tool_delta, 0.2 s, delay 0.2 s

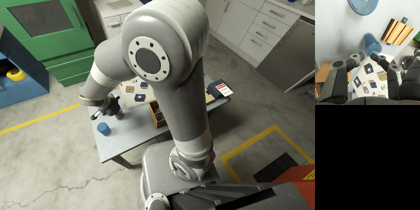R -234 646 372, 4 95 30, -68 -20 71, 15, tips 0 -20 176, 30 124 157, 0 18 178, -30 123 159. Base. Camera 773, 0 84 54, 100 0 0

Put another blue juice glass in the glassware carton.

R507492525500500500501t500499499i500500500m500500500r500502498
